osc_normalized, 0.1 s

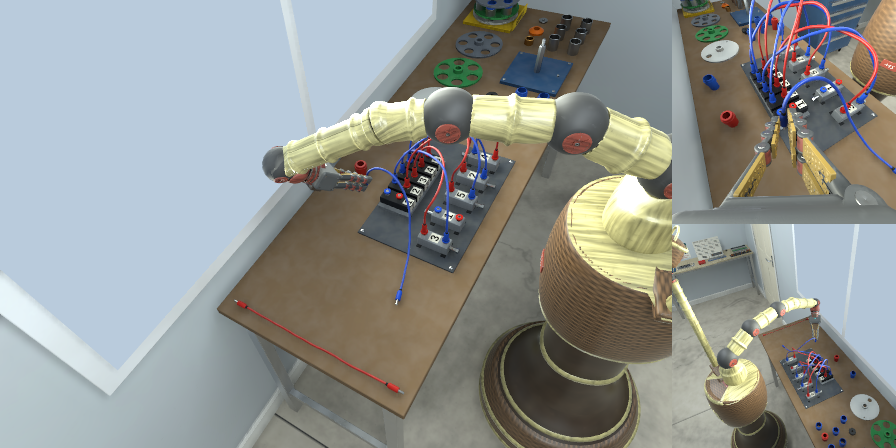R 702 -63 1018, -51 -54 -66, -73 68 1, 12. Base. Camera 378 822 2012, 27 -57 -78, -95 -30 -11

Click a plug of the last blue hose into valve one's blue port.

[-0.044, -0.061, -0.055, -0.048, 0.034, 0.016, 1.00, 0.000, 0.000, 0.000]
